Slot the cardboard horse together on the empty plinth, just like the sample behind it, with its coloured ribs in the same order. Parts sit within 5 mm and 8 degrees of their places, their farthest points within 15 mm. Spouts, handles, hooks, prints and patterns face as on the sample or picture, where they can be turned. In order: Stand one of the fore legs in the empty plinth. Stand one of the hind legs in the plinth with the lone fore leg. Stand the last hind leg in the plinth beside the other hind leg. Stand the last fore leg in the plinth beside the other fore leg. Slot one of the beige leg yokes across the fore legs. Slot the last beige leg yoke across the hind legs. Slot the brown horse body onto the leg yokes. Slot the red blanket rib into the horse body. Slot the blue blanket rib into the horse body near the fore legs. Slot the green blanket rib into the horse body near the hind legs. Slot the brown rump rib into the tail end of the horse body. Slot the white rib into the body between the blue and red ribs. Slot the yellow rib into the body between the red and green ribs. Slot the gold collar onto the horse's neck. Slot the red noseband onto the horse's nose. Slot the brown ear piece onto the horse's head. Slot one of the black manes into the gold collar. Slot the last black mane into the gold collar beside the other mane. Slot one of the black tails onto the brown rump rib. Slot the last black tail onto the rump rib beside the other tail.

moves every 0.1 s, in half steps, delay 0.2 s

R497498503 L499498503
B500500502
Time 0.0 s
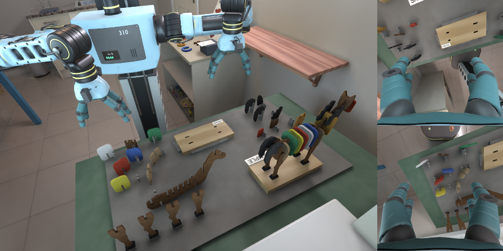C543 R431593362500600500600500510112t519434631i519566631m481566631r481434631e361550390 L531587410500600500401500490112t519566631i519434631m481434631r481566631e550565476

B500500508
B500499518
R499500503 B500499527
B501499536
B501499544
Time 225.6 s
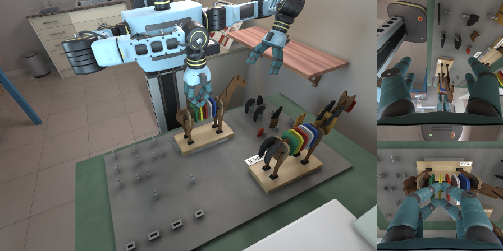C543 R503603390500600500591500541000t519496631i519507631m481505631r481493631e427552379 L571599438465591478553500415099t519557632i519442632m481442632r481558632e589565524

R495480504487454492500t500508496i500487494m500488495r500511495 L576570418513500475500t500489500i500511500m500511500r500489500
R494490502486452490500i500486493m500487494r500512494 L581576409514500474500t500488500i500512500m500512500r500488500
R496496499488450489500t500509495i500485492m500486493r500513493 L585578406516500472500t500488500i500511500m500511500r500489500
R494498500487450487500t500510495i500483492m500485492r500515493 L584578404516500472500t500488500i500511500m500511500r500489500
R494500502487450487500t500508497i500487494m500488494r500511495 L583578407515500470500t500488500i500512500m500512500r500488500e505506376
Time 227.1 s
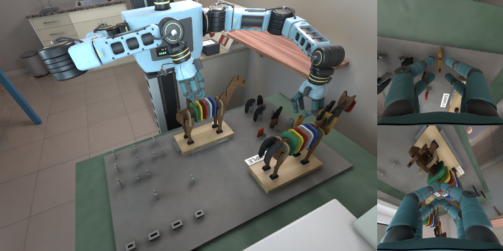C543 R502597390531595493524500597000t519494630i519507631m481505631r481492630e410555379 L607630400500600500552500414014t519515630i519484630m481484630r481515630e593567476

R496498499500452481500t500502499
R495500497501452483500
R495500497502450482500
R495500497502450482500
R496498499505454484500r500503498
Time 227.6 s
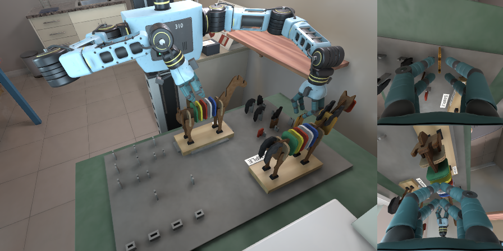C543 R502597390543590504491500600000t519494630i519507631m481505631r481492630e403560380 L607631400500600500552500415019t519518631i519482631m481482631r481518631e593567476

R496500499504460486500i500497498
R498498501503472491500
R498500501r500503499
hold
hold
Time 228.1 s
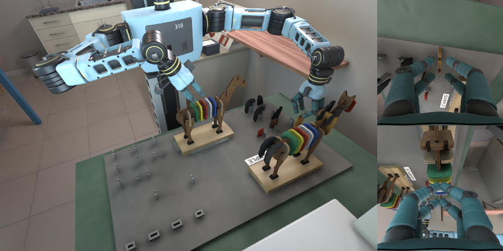C543 R502597390548585520462500592000t519494630i519507630m481505630r481492630e400565380 L607631400500600500552500415020t519518631i519482631m481482631r481518631e593567476

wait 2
R496502501
R498506501e497498499
R498510501e500500500
R498512501
R498514501
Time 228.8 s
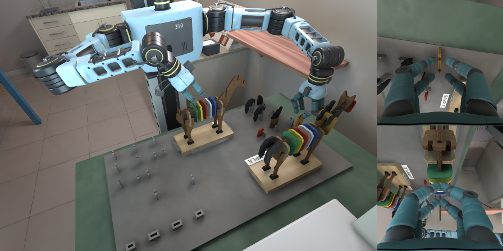C543 R502598389548585522459500591000t519494630i519507630m481505630r481492630e400565380 L607630400500600500552500415020t519518631i519482631m481482631r481518631e593567476

R498514501
R499512503
R497510503
R497510505t500512494i500481490m500482489r500519490
Rt500523486i500467476m500467475r500533476
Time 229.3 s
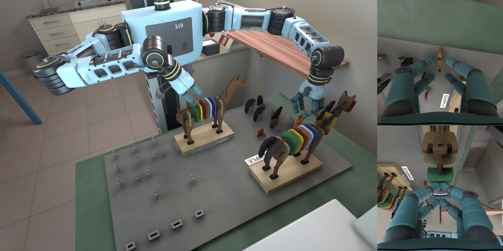C543 R502600389548585522459500591000t519494630i519507630m481505630r481492630e400566380 L607630400500600500552500415020t519518631i519482631m481482631r481518631e593567476

Rt500530478i500459463m500459462r500541463
Rt500529479
Rt500527481i500461467m500462466r500539467
Rt500528481i500460466m500461465r500540466
Rt500529480i500460465m500461464r500540465
Ri500459464m500460463r500541464 L498504501
L498516501
L498530501
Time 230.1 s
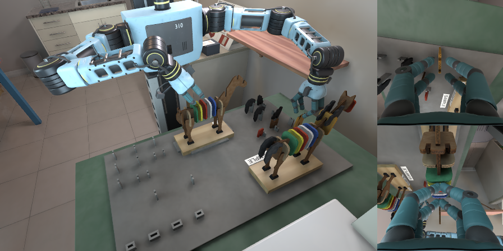C543 R502600390548585521459500591000t518496629i519505629m481503629r481494629e400566380 L607631401500600500552500415020t519518631i519482631m481482631r481518631e593567476

L500540500
L500542500
L500536500
L498526501
hold
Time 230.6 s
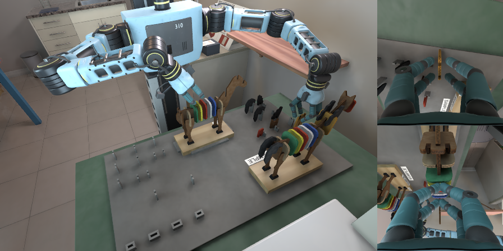C543 R502600390548585521459500591000t518496629i519505629m481503629r481494629e400566380 L607637400500600500552500415020t519518631i519482631m481482631r481518631e593569475

hold
hold
Lt500495500i500505500m500505500r500495500
hold
Lt500495500i500505500m500505500r500495500
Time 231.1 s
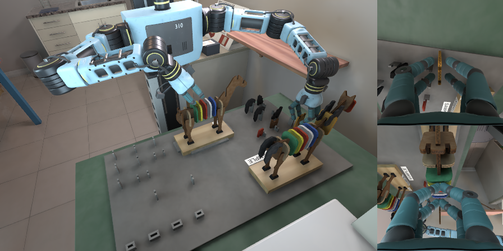C543 R502600390548585521459500591000t518496629i519505629m481503629r481494629e400566380 L607639401500600500552500415020t519518631i519482631m481482631r481518631e593570475

Lt500495500i500505500m500505500r500495500
Lt500495500i500505500m500505500r500495500
Lt500495500i500505500m500505500r500495500
Lt500495500i500505500m500505500r500495500
Lt500499500i500501500m500501500r500499500
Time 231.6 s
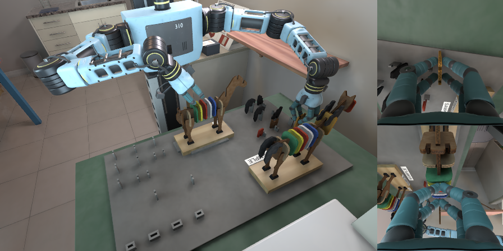C543 R502600390548585521459500591000t518496629i519505629m481503629r481494629e400566380 L607639401500600500552500415004t519510631i519489631m481489631r481510631e593570475

Lt500488494i500519490m500519490r500481490
Lt500477485i500535475m500535475r500466475
Lt500470477i500544461m500543461r500457461
Lt500471479i500542462m500542463r500459463
Lt500472480r500459464
Li500542462
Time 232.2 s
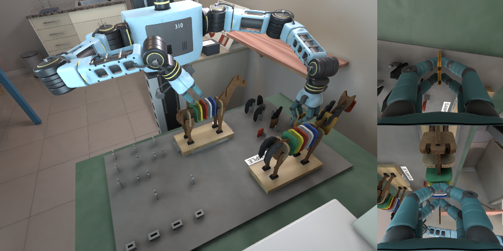C543 R502600390548585521459500591000t518496629i519505629m481503629r481494629e400566380 L607639401500600500552500415000t519506630i519492631m481492631r481507630e593570475

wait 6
L498482501
L498462501
L498432501
L498410501502502499500
L494394500502504499500
